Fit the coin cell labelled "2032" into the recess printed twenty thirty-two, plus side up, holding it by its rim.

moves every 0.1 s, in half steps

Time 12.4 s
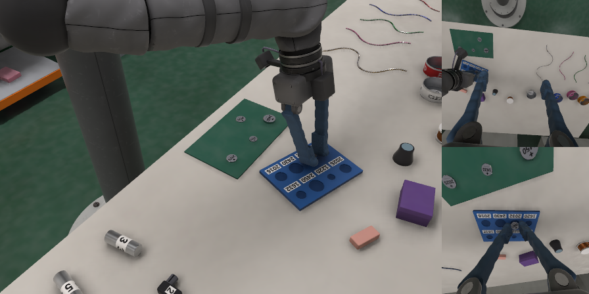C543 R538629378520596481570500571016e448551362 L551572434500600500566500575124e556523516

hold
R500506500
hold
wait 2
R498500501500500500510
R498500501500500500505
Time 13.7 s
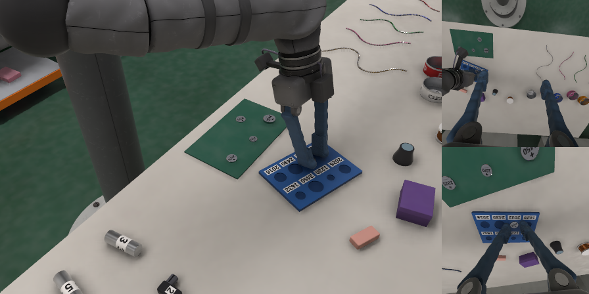C543 R538630378520596481570500571021e448552362 L551572434500600500566500575124e556523516

R497454503500500500519
R492426508
R485404515e496444480
R480392518e494438479
R479398521e495442483
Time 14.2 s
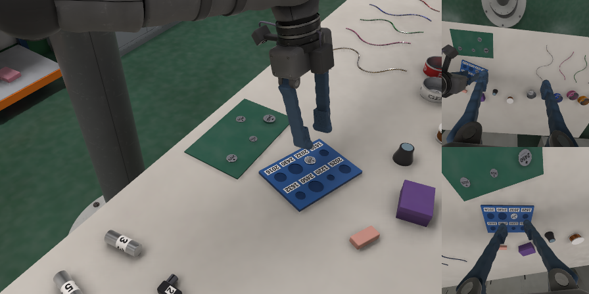C543 R536616380520596481570500571040e447543358 L551572434500600500566500575124e556523516

R482414518
R487442512
R493468506
R497484503
hold
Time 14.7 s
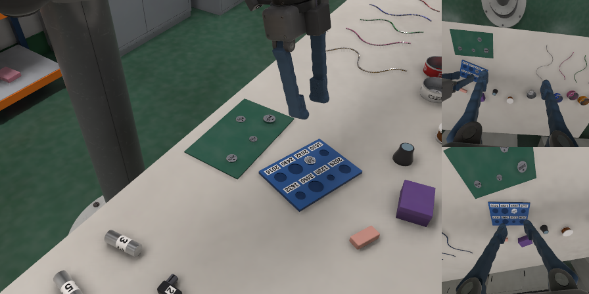C543 R534604382520596481570500571040e447536356 L551572434500600500566500575124e556523516

hold
R500500500
hold
hold
hold
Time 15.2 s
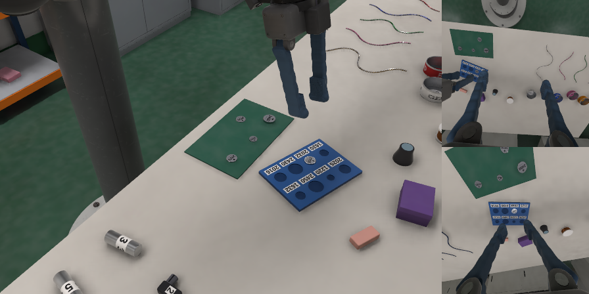C543 R534604382520596481570500571040e447536357 L551572434500600500566500575124e556523516

hold
hold
hold
hold
hold
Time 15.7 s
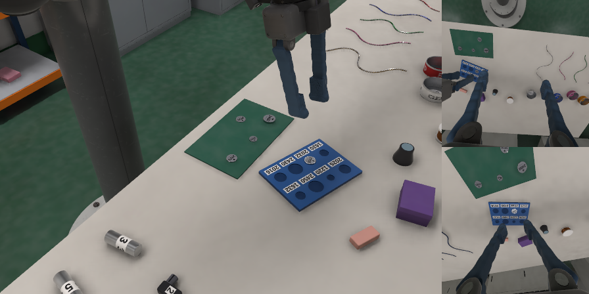C543 R534604382520596481570500571040e447536357 L551572434500600500566500575124e556523516

done
